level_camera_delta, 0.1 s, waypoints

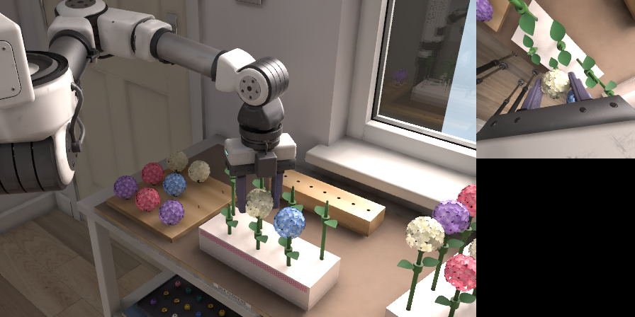R 35 490 728, -1 100 0, 97 1 23, 49. Base. Camera 1408, 0 48 88, 100 0 0

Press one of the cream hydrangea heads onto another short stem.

R500504501500500501495 B500500500
